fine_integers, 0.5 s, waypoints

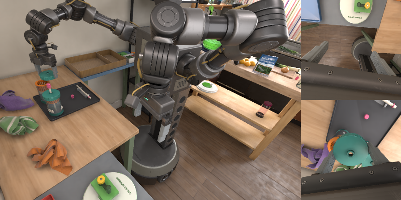R 618 -297 189, -1 0 -100, -72 70 1, 80. L 460 402 342, 0 0 -100, 0 -100 0, 110. Base. Camera 702 651 698, -54 -58 -61, -79 60 13
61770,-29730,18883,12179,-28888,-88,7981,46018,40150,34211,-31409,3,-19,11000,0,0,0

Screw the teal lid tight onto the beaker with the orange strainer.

65386,-32245,18683,11431,-29284,18,6679,46053,40131,34196,-31414,4,-11,11000,-3,0,5
